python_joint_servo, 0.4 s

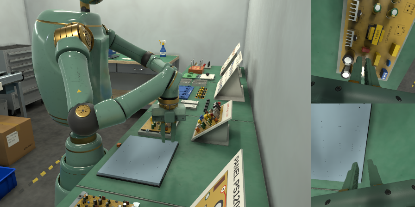R joints 20 51 -15 119 110 -139 -3, 380 -347 907, 0 0 -100, 100 0 0, 21. L joints 66 17 -84 96 98 -111 4, 410 30 854, -2 1 -100, -94 34 2, 8. Torso joints 349. Base. Camera 297 -1138 1306, 5 95 -32, 100 -5 0
right.servo_j([0.345, 0.892, -0.266, 2.076, 1.919, -2.431, -0.060])
right.gripper.move(0.021)
left.servo_j([1.158, 0.290, -1.466, 1.671, 1.711, -1.931, 0.065])
left.gripper.move(0.008)
torso.move(0.349)
base.move(0.000, 0.000, 0.000)

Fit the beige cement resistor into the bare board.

left.servo_j([1.146, 0.287, -1.468, 1.661, 1.692, -1.920, 0.054])
left.gripper.move(0.000)
